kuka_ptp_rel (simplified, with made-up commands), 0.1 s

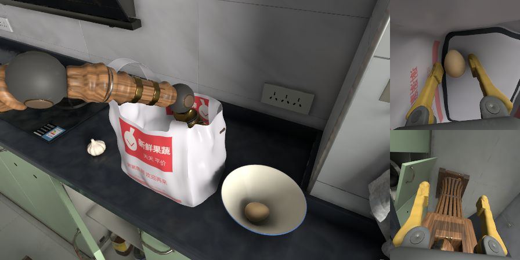R joints 119 5 81 83 118 87 -105, 428 46 177, 0 0 -100, 0 -100 0, 100. L joints 117 16 -52 71 58 -49 -56, 496 620 30, 24 13 -96, 31 -95 -5, 54. Torso joints 272. Camera 743 150 560, -39 67 -63, 87 50 0

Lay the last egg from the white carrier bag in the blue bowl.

R: PTP_REL {A1 0.03, A2 0.01, A3 0.01, A4 0.06, A5 0.00, A6 -0.01, A7 0.05}
L: PTP_REL {A1 -0.05, A2 -0.07, A3 -0.15, A4 0.07, A5 0.23, A6 -0.08, A7 -0.14}
